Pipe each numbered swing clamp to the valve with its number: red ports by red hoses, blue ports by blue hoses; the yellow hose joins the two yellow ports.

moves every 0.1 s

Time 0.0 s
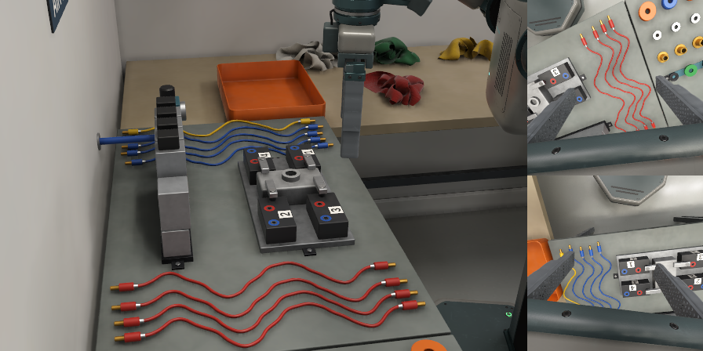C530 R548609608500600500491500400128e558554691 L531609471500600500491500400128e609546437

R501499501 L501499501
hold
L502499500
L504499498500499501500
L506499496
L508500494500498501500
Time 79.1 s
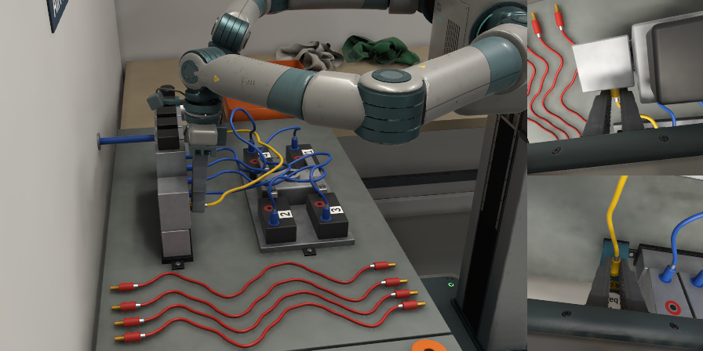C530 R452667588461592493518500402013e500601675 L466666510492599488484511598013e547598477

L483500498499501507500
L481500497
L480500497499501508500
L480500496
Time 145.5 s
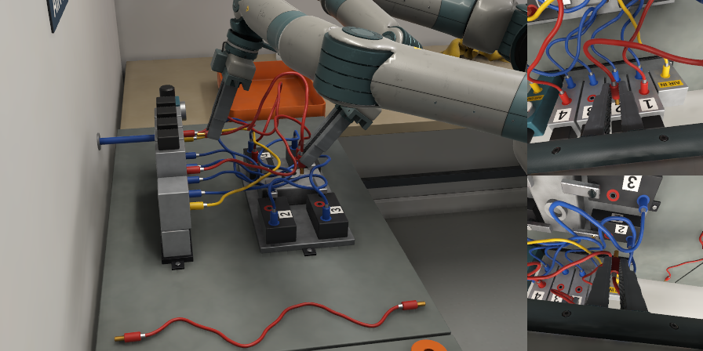C530 R515651526438577489518500402013e535578611 L471644541467594494518500402013e532580468

R486557499 L490540498
R489550497e495540498 L494526497
R490536499e498525501 L498512498
R488522502e501515506
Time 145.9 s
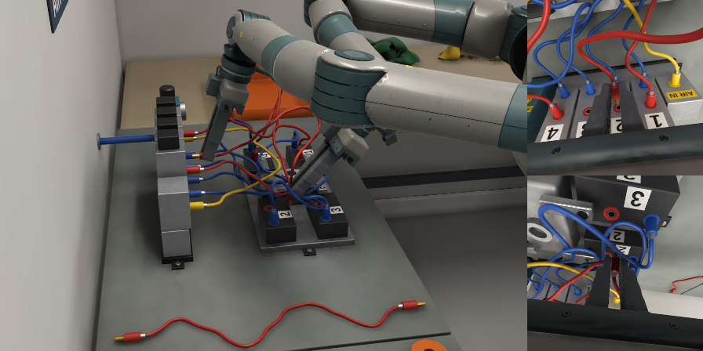C530 R511667526436576489517501402013e533593611 L468654540467594494518500402013e531588469

R484509503
R482504504
R481501504
R481499505
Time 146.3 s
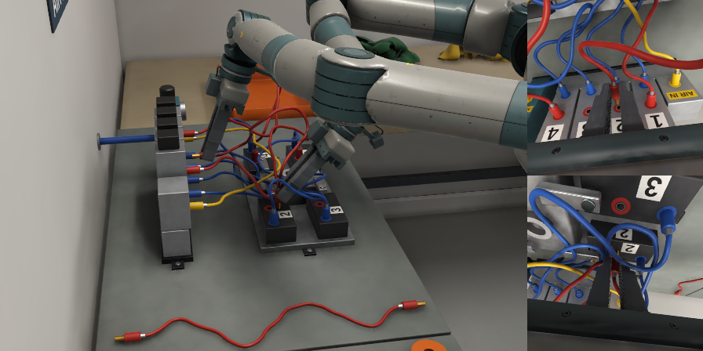C530 R505669527437577489518501402013e534594614 L468654540467594494518500402013e531588469

R485498504
R489498503
hold
hold
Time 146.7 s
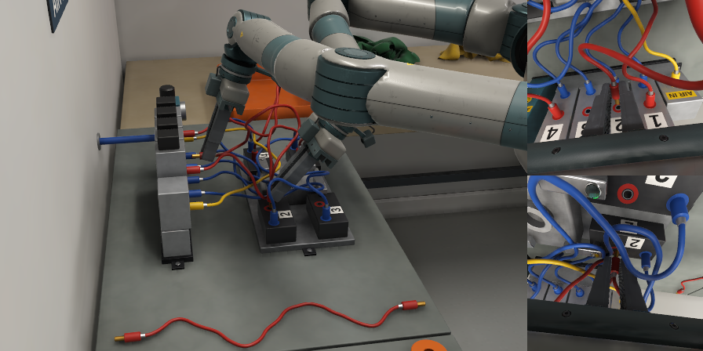C530 R501669527437577488518500402013e535594616 L468654540467594494518500402013e531588469

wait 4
L501499499
hold
hold
R498499503501501502500 L497499498500501498500
R497500504502501503500 L494500497501501496500
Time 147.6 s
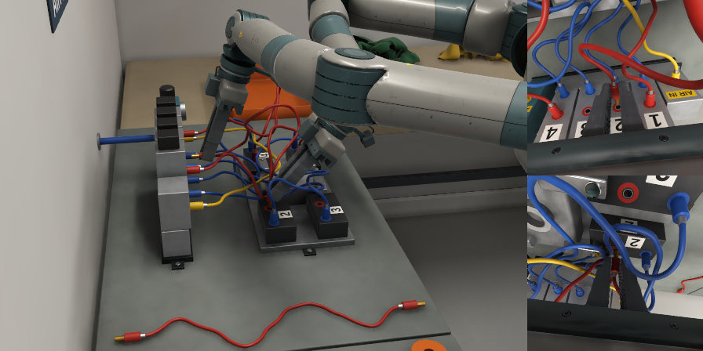C530 R501669527437577488518500402013e535594616 L468654540467594494518500402013e531588469

R497501504 L491500497
R498503504 L492500498
R498506504 L492499498
R499507504 L493499499
